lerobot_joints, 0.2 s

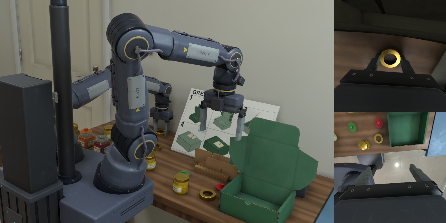R joints 15 -20 -11 114 -22 78 -22, 230 -399 292, 0 0 -100, 0 -100 0, 110. L joints -7 80 -15 31 -6 71 8, 685 151 14, 0 0 -100, 2 -100 0, 57. Torso joints 540. Base. Camera -708 -857 686, 78 54 -31, 58 -81 4
{"right_j1.pos": 14.8, "right_j2.pos": -20.5, "right_j3.pos": -11.1, "right_j4.pos": 113.7, "right_j5.pos": -22.4, "right_j6.pos": 78.3, "right_j7.pos": -22.4, "right_grip.pos": 100, "left_j1.pos": -7.2, "left_j2.pos": 80.1, "left_j3.pos": -15.2, "left_j4.pos": 30.9, "left_j5.pos": -5.5, "left_j6.pos": 71.0, "left_j7.pos": 7.5, "left_grip.pos": 51, "t1.pos": 540.5, "forward.pos": 0.0, "left.pos": 0.0, "turn_left.pos": 0.0}

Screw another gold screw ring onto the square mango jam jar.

{"right_j1.pos": 14.8, "right_j2.pos": -20.5, "right_j3.pos": -11.1, "right_j4.pos": 113.7, "right_j5.pos": -22.4, "right_j6.pos": 78.3, "right_j7.pos": -22.4, "right_grip.pos": 100, "left_j1.pos": -7.6, "left_j2.pos": 79.0, "left_j3.pos": -15.2, "left_j4.pos": 31.8, "left_j5.pos": -5.5, "left_j6.pos": 71.2, "left_j7.pos": 7.6, "left_grip.pos": 41, "t1.pos": 540.6, "forward.pos": 0.0, "left.pos": 0.0, "turn_left.pos": 0.0}
